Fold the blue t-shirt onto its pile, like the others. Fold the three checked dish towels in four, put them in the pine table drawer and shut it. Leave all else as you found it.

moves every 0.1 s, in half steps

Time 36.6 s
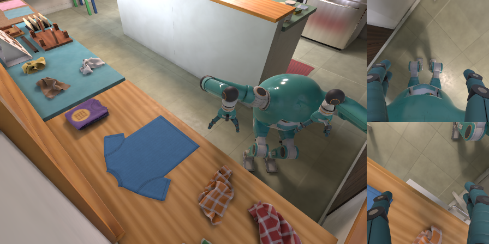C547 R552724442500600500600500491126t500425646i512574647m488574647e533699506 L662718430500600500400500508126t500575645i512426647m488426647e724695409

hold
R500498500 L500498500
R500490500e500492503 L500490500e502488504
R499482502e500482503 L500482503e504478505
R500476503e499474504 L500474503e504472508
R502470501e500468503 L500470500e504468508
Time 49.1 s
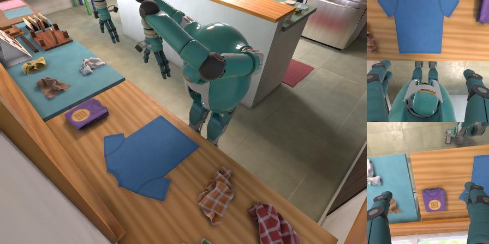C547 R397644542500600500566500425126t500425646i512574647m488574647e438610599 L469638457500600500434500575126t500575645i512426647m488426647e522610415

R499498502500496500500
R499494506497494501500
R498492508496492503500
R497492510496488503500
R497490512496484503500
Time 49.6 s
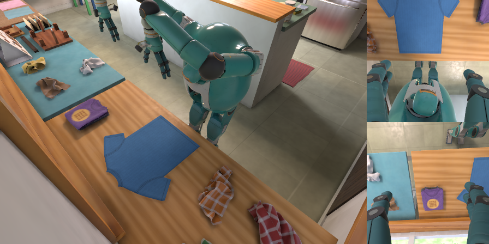C547 R396642543499600498571499429126t500425646i512574647m488574647e439611601 L469638457500600500434500575126t500575645i512426647m488426647e522610415

R496488513496482503500
R497486516496480505500
R497486521496476505500e510500516
R497486521494474504500e510500516
R494486522493470505500e511504519
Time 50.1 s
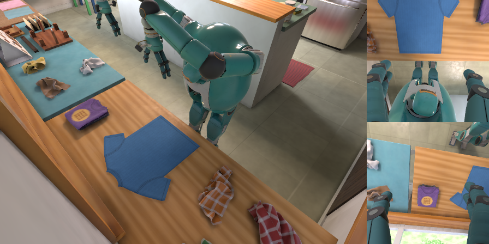C547 R395638548496600493584499445126t500425646i512574647m488574647e441611605 L469638457500600500434500575126t500575645i512426647m488426647e523609416

R494490522492468507500e508510520
R496488522492464507500
R496490522492462507500
R496492522489460508500
R495494520488456510500e507520521
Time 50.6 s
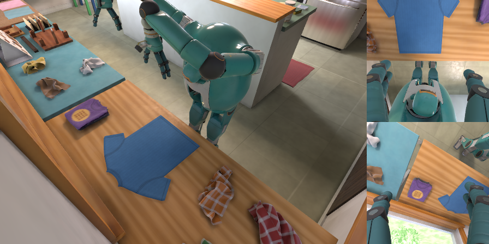C547 R394636554494598483597502477126t500425646i512574647m488574647e444614611 L469638457500600500434500575126t500575645i512426647m488426647e522609415

R494496517488452510500e499526520
R495500515489450513500e502524519
R494498513487448514500e506522521
R495502506486446515500e501522516
R494508499488444516500e493530510
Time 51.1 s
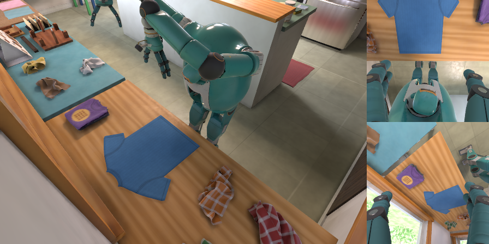C547 R392635557494595469596513523126t500425646i512574647m488574647e444621615 L469638457500600500434500575126t500575645i512426647m488426647e522610415

R494508495487440518500e477550502
R493508488485438522500e475552497
R492512476483428525500e473550491
R493510470483430525500e472538484
R497504465482432527500e475532483
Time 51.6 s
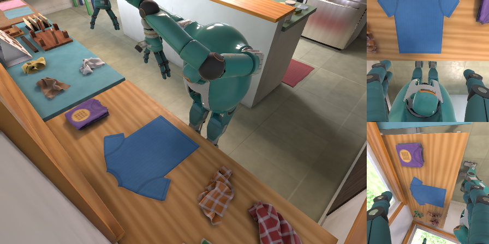C547 R390637553499589454563536569126t500425646i512574647m488574647e439632614 L469638457500600500434500575126t500575645i512426647m488426647e522610415

R497508456483432530500e471534477 Le499504497
R496506449482432531500e468534469
R498506441482430531500e468528464
R498514432482432531500e464530456
R499516421484434532500e461528448
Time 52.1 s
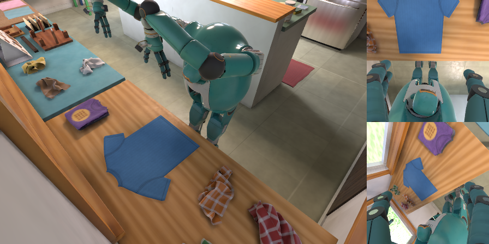C547 R390640538510582443498557582126t500425646i512574647m488574647e430641605 L469639457500600500434500575126t500575645i512426647m488426647e522610415

R501510411484436532500e464520442
R502518401488440530500e464518433
R499534393493450523500e463518426
R495558388502468510500e468520424
R492578389509488500500e473520424
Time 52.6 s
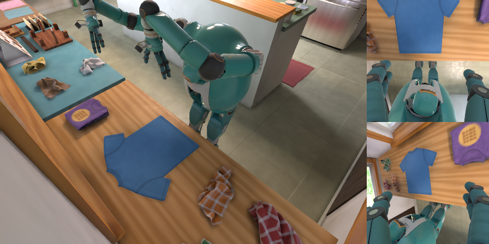C547 R390648511521581445448557564126t500425646i512574647m488574647e420646586 L469639457500600500434500575126t500575645i512426647m488426647e522610415

R498582394514498498500e480518428
R505588400519502498500e483518425
R510586402520502501500e487512427
R515578407520500505500e491506429
R518574413521498508500e495504428
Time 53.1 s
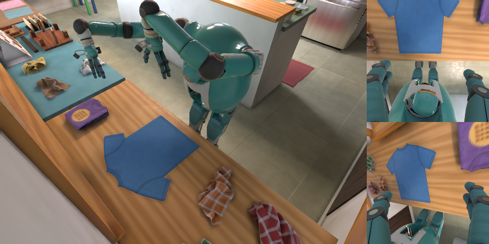C547 R391671484521589460447545572126t500425646i512574647m488574647e416649565 L469638457500600500434500575126t500575645i512426647m488426647e522610415

R521568421519498511500e498502432
R522560428518496513500e502498436
R523554435515496514500e503496439
R522548442514496516500e505494445
R520544450514496516500e508494448
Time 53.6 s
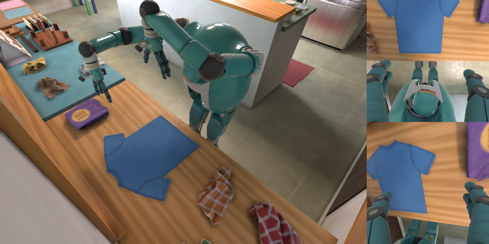C547 R397687465511596476440526576126t500425646i512574647m488574647e416649547 L469638457500600500434500575126t500575645i512426647m488426647e522610415

R518538455512494517500e509492451
R515530461510494516500e509490455
R513528464510496516500e509492460
R511524470508496515500e509494464
R511518474507496512500e508492470
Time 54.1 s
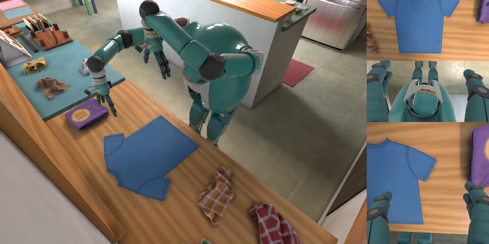C547 R400696455498599487434509574126t500425646i512574647m488574647e419647535 L469639457500600500434500575126t500575645i512426647m488426647e522610415

R508514479505496512500e507492477
R505512485505496509500e505496480
R503506488503498508500e505496485
R502506492502498505500e504496491
R502504496
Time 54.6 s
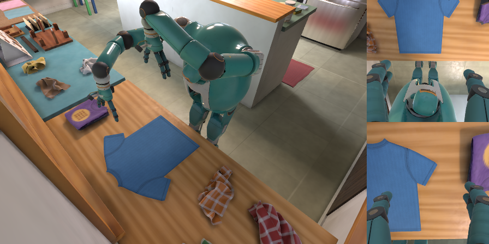C547 R401699451491599490432501573126t500425646i512574647m488574647e420645530 L469638457500600500434500575126t500575645i512426647m488426647e522610415

hold
hold
hold
hold
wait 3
R496510498t500503501i500498501m500498501 L496528507t500497501i500503501m500503501e505496498
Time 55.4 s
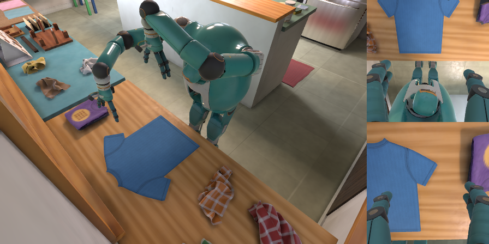C547 R401699451490599490431500573126t500425646i512574647m488574647e420645530 L468639457500600500434500575126t500575645i512426647m488426647e522610415

R494518495t500512504i500491503m500491503 L495558515t500488504i500510503m500510503e509492495
R495522493503500499500t500504500i500496500m500496500 L493568519500498500500t500495500i500505500m500505500e508490497
R497522492t500502499i500494499m500494499 L494566517e501500498
R495520491i500500498m500500498 L494564517t500501497i500500498m500500498e494514499
R495522493501500498500t500505499i500498499m500498499 L494566517t500495499i500502499m500502499
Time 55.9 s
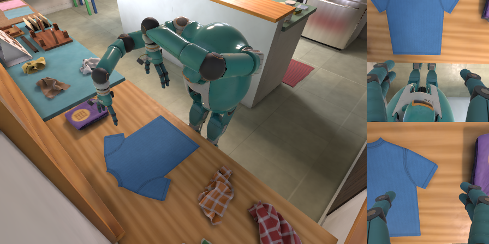C547 R400705449491599492431500573118t500431646i512566647m488566647e422648527 L467657462500600499433501575118t500568646i512433647m488433647e522610415

R496522494t500503499i500497499m500497499 L494564517t500497500i500504500m500504500
R496522494503500499500t500507500i500492500m500492500 L494562517500498500500t500493500i500508500m500508500
R496520494503500499500t500503500i500496500m500496500 L494560517t500497500i500505500m500505500
R495518496t500506500i500495500m500495500 L495560515t500494500i500507500m500507500
R495520496501500498500t500508500i500495500m500495500 L497558516t500493500
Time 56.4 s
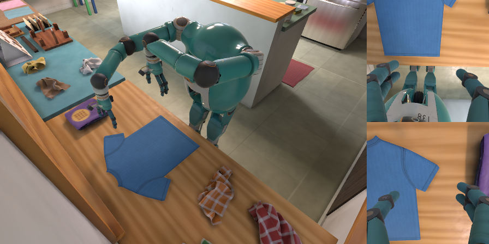C547 R399711448492599493431500573102t500440646i512559647m488559647e423650523 L465674466500600499433501574101t500560646i512442647m488442647e518618415

R496522494t500508500i500492500m500492500 L495556515502498501500t500492500i500508500m500508500
R496520494501500498500t500507500i500495500m500495500 L495556515t500493500i500504500m500504500
R495520496t500506500i500495500m500495500 L497554514t500493500i500504500m500504500
R497520496503500499500t500506500i500495500m500495500 L498552513t500494500i500505500m500505500
R497518496t500506500i500495500m500495500 L497552512t500494500i500509500m500509500
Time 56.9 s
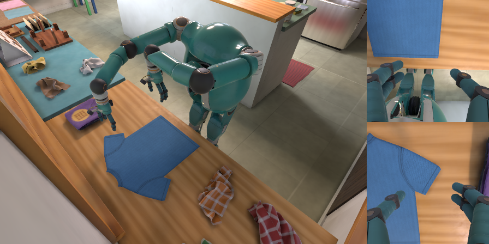C547 R398716446494600495431500573083t500451646i512550647m488550647e425653520 L464689470500600500432500573082t500549646i512449647m488449647e515626416

R497518496t500506500i500495500m500495500 L497550512500498500500t500494500i500505500m500505500
R497518496501500498500t500506499i500495500m500495500 L497548512t500494500i500505500m500505500
R498518499i500495500m500495500 L499548511i500505500m500505500
R499518497t500502500i500495500m500495500 L499546511
R499518497i500495500m500495500 L499546511t500501500i500505500m500505500
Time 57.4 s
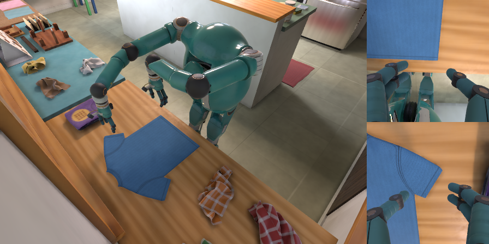C547 R397721445495600495431500573069t500457645i512543647m488543647e427655517 L463702473500600500431500573068t500543646i512457647m488457647e512634418

R496518498t500504500i500495500m500495500 L498544508t500496500i500505500m500505500
R496518498501500498500i500495500m500495500 L497544510i500505500m500505500
R498518499t500505500i500495500m500495500 L499544511i500505500m500505500
R499516497t500505500i500495500m500495500 L500542509t500495500i500504500m500504500
R498516499t500506500i500495500m500495500 L500542509t500492499i500505499m500505499
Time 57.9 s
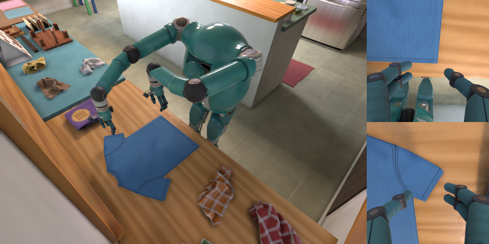C547 R397726445496600496431500573056t500463645i512536647m488536647e429657515 L463714476500600500431500573056t500537646i512464647m488464647e510641420

R499518497502500501500t500503500i500497500m500497500 L498540508t500497500i500503500m500503500
R498518499t500506499i500495499m500495499 L500540509t500494499i500505500m500505500
R499516497501500498500t500516497i500488498m500488498 L500538509t500485496i500513498m500513498
R498514499t500504500i500495500m500495500 L500536509t500496500i500505500m500505500
R501516498t500502500 L500538509t500495500i500505500m500505500
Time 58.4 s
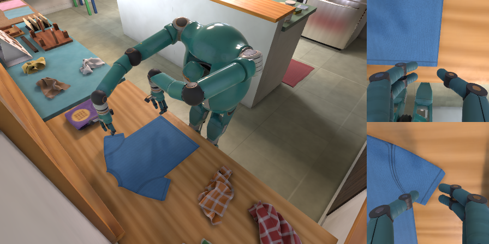C547 R396730445496600497431500573034t500475644i512527645m488527645e431660512 L463724478500600500431500573033t500525643i512474646m488474646e508647422

R500516500t500506499i500494499m500494499 L501536507t500502502i500500501m500500501
R498516499t500501500i500499500m500499500 L500534504t500496500i500503500m500503500
R498516499501500498500t500508499i500494499m500494499 L501534507t500499501
R500516500t500499501i500500501m500500501 L501532507t500494499i500505499m500505499
R500514500t500508498i500493499m500493499 L502528505t500501500i500499500m500499500
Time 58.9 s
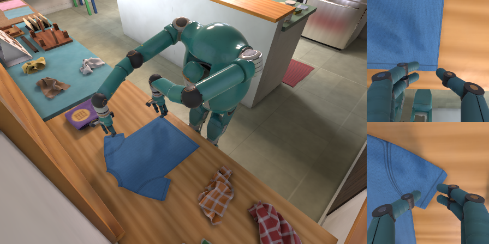C547 R396734445497600497431500573027t500479644i512523646m488523646e434662510 L463733480500600500431500573029t500523645i512477646m488477646e507653424

Rt500496501i500501501m500501501 L501518503i500499501m500499501
Lt500503501
R500500500t500494502i500503501m500503501
hold
R500502500 L500500500
R499508497499500502500 L501506498
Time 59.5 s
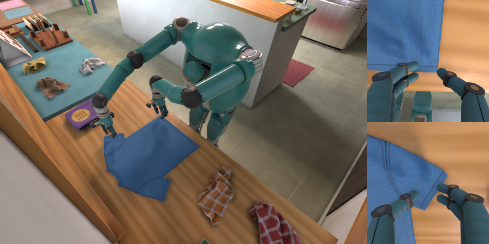C547 R396735445497600497431500573032t500475645i512524646m488524646e434662510 L463735480500600500431500573032t500525646i512476647m488476647e507654425

R498514495498500504500 L503514495
R498518495496500505500 L503518495
R498518495496500505500 L503518495
R495518496496502505500 L504520495
R498516495496500505500 L503518495
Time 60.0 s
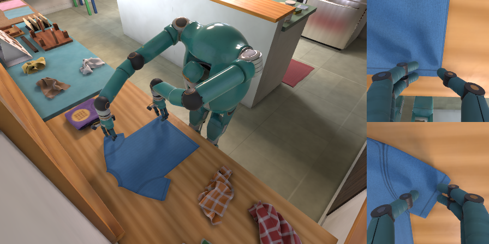C547 R395740443494600494432500573032t500475645i512524646m488524646e435665510 L464740479500600500431500573032t500525646i512476647m488476647e508657425

R499510497 L502510496
hold
hold
hold
R500502500 L500502500
R500506500 L500504500
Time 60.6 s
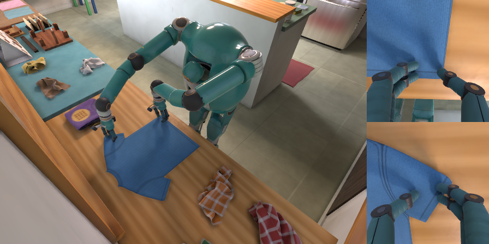C547 R395741443492599493431500573032t500475645i512524646m488524646e435665510 L464741479500600500431500573032t500525646i512476647m488476647e508658424

R500508500 L499506502
R498506499 L499506502
R499508497 L500506500
L500506500
R501506498m500501501 L500506500
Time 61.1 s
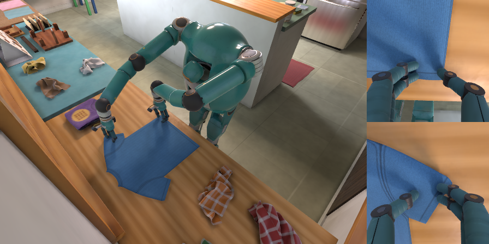C547 R395742443492599493431499573032t500475645i512524646m488524646e436666509 L464742479500600500431500573032t500525646i512476647m488476647e508658425

L500506500i500501500m500501500
Rt500504499i500497499m500499500 L501506498t500496499i500503499m500503499
R501506498t500513496i500491497m500492498 Lt500488497i500509498m500509498
R502506496t500522491i500483494m500484495 L502504496t500479492i500516495m500516495
R504506495t500527487i500479492m500479493 Lt500473487i500522492m500522492
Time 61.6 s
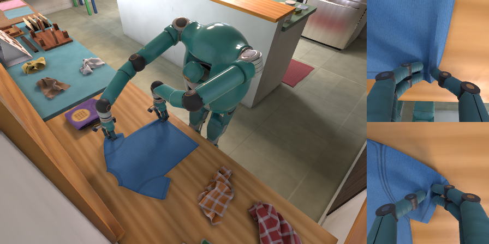C547 R395743442492600494431499573004t500492640i512512642m488513642e436666509 L465743478501600500431500573005t500510641i512487643m488487643e508659425

R504502495t500520490i500482494m500482494 L502502496t500478489i500519493m500519493
R502500496t500509497i500490498m500490498 L504502497t500490496i500511497m500511497
R502502496t500502501i500495500m500495500 L504502497t500493498i500508498m500508498
R502506496t500500503i500499502m500498501 L504504497t500495499i500506499m500506499
R502506496t500498503i500501502m500499501 L504506495t500493498i500507498m500507498
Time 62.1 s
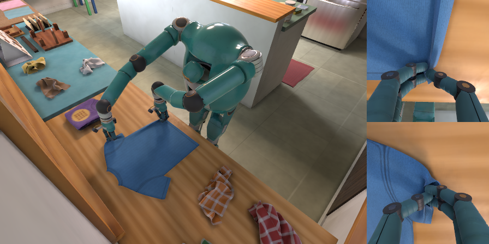C547 R396743441492599493431500573000t500500638i512503642m488504641e437666508 L465743478500600500431500573000t500505640i512492643m488492643e509659424

R504508495t500496503i500502502m500502502
R504510495t500496503m500502502 L503506495t500487493i500512495m500512495
R504508495t500495504i500502502m500503503 L503506495t500487493
R504508495t500500502i500498500m500499502 L505506494t500483491i500515494m500515494
R504510495t500507498i500493497m500493499 Lt500482490i500515493m500515493
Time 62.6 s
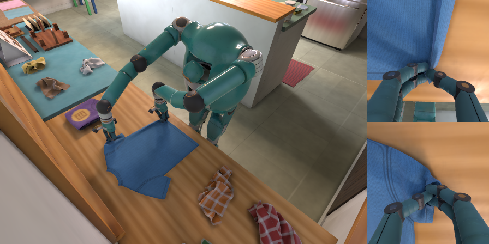C547 R396743441492599493431500573000t500500640i512504644m488505643e438666506 L466743477500600500431500573000t500505641i512494644m488493644e509659423

R506508496t500514492i500486493m500486495 L504506493i500515493m500516493
R506508496t500516490i500484491m500485493 L504506493t500481489i500516492m500516492
R504508497t500516490i500485492m500485493 L504506493
Rm500485493
L503504495
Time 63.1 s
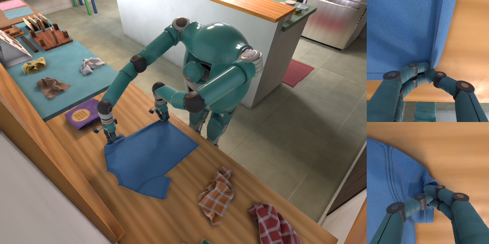C547 R397743440492599493431500573000t500503639i512501643m488502642e438666506 L466743477500600501431500573000t500505641i512494644m488493644e510659422

R501504498 L502504496
R501506498i500486492
hold
hold
hold
R503498499 L502500496
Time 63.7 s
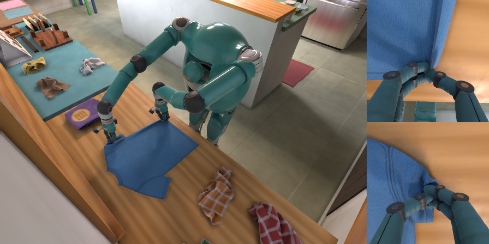C547 R397743440492599493431500573000t500503639i512501643m488502642e438666506 L467743477500600500431500573000t500505641i512494644m488493644e510658422

R504490497 L503494495
R504484497499502502500 L500490496
R506480496t500515490 L502490496t500481489
R506480496497500501500 L504490497m500517492
R508480493m500485492 L504492497
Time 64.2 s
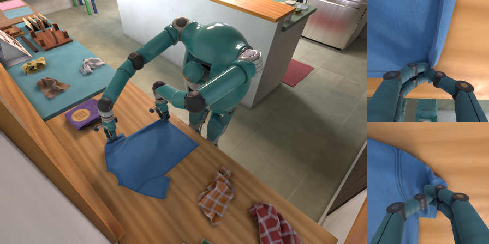C547 R399738439491599492432500573000t500503639i512501643m488502643e435664509 L467740475500600500431500573000t500505641i512493644m488493644e510657421

R508480493497500501500 L504492497501500503500i500517492
R507488495 Lt500480488
hold
Lm500518491
R500500500 L500500500i500518491
Rt500512492i500488494m500488494
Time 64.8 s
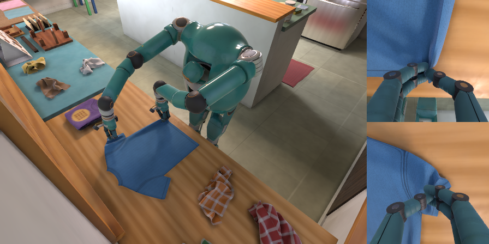C547 R400736438491599491432500573000t500503639i512501643m488502643e434663510 L468740475499600500431499573000t500505642i512493644m488493645e511656420

Rt500508494i500492496m500491496
R499500502t500498500i500500501m500499500
R498500504t500484504i500512503m500510503
R500500504501500498500t500486505i500511504m500509504
R500500504t500481504i500516503m500514503
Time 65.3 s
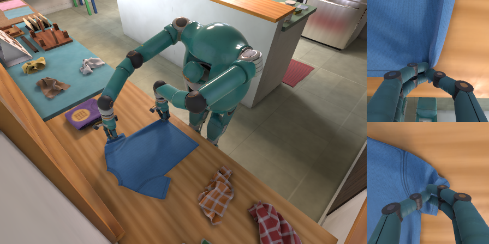C547 R399735438491599491432500573000t500492642i512508646m488509646e433663511 L468739475499600500431499573000t500505642i512494644m488493645e511656420

R499500502503500499500t500492502i500507501m500507501
R499500502t500491501i500509500m500508500
R501498503t500496501i500504500m500504500
R500498504501500498500t500494501i500507500m500507500
R497500505t500497500i500503500m500503500
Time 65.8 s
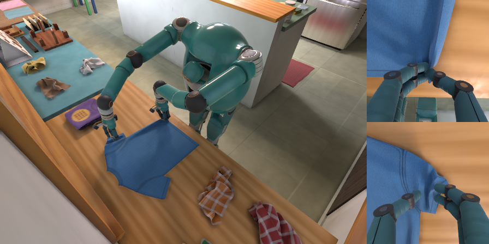C547 R399735439492599492432500573024t500479645i512520647m488520647e433662511 L468739475499600500431499573000t500505642i512494644m488493645e511656420

R498500504501500498500t500494500i500506500m500506500
Rt500498501i500502500m500502500
R501498503t500495501i500505500m500506500
R501498503503500499500t500499501i500502500m500502500
R498498504t500494500i500506500m500506500
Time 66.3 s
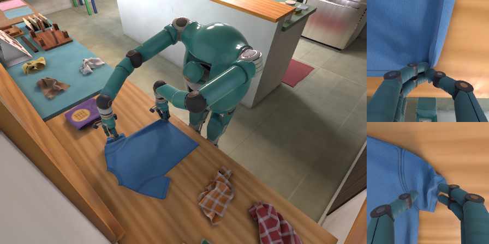C547 R399734440493600493432500573036t500473646i512526647m488526647e433662511 L468740475499600500431499573000t500505642i512494644m488493645e511656420

R499498502
hold
hold
hold
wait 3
R502502501
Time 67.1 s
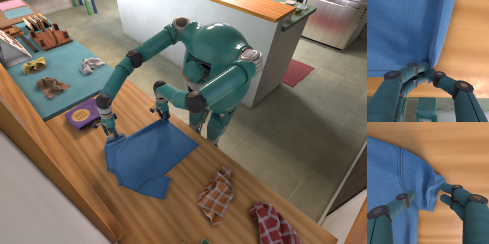C547 R399734440493600494432500573045t500468646i512530647m488530647e433662511 L468740475499600500431499573000t500505642i512494644m488493645e511656420

hold
hold
hold
R498508499501498498500
R497514501
R499518502502500496500
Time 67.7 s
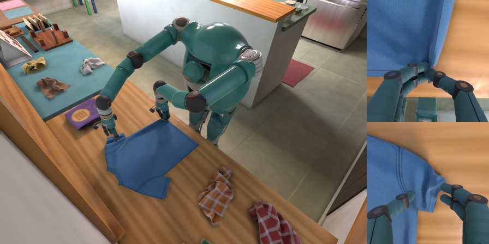C547 R399736440494600494431500572045t500468646i512530647m488530647e434662510 L468740475499600500431499573000t500505642i512494644m488493645e511656420

R499518502
R497518501503500499500
R496516503503500499500
R497516501501500498500
R497516501501500498500
